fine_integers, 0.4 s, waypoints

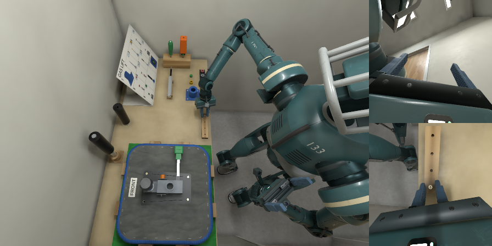R 257 -356 35, 3 35 -93, 100 -8 1, 24. L 226 156 421, -6 11 99, 95 31 2, 110. Base. Camera 559 105 964, -16 -43 -89, -95 30 3
25713,-35631,3496,-21068,-19555,-3957,2361,22617,15637,42075,-544,-1179,-12515,11000,0,0,0

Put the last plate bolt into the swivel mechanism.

25671,-35632,3486,-21079,-19549,-3951,0,22611,15641,42074,-543,-1180,-12515,11000,-1,-1,0
